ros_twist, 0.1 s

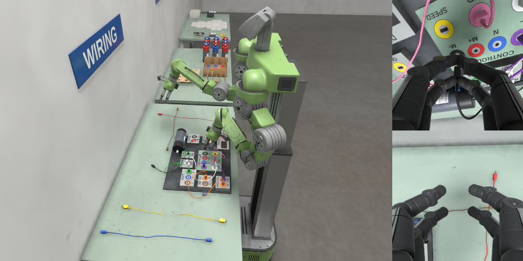R 568 -338 1023, 41 0 -91, 0 -100 0, 30, tips 18 -23 147, 18 23 146, -18 23 147, -18 -23 147. L 258 -21 895, 27 -12 -95, 39 92 -1, 0, tips 18 3 145, 18 -5 146, -18 -8 147, -18 7 146. Base. Camera 233 1230 1925, 6 -80 -59, -100 -8 0

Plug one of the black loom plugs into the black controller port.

right_twist: {linear: {x: 0.000, y: 0.000, z: 0.000}, angular: {x: 0.00, y: 0.00, z: 0.00}}
right_gripper: {position: 0.030}
right_thumb: {thumb_x: 0.000, thumb_y: 0.000, thumb_z: 0.000}
right_index: {index_x: 0.000, index_y: 0.000, index_z: 0.000}
right_middle: {middle_x: 0.000, middle_y: 0.000, middle_z: 0.000}
right_ring: {ring_x: 0.000, ring_y: 0.000, ring_z: 0.000}
left_twist: {linear: {x: -0.001, y: 0.001, z: -0.058}, angular: {x: 0.00, y: 0.00, z: 0.00}}
left_gripper: {position: 0.000}
left_thumb: {thumb_x: 0.000, thumb_y: 0.000, thumb_z: 0.000}
left_index: {index_x: 0.000, index_y: 0.000, index_z: 0.000}
left_middle: {middle_x: 0.000, middle_y: 0.000, middle_z: 0.000}
left_ring: {ring_x: 0.000, ring_y: 0.000, ring_z: 0.000}
cmd_vel: {linear: {x: 0.000, y: 0.000}, angular: {z: 0.00}}
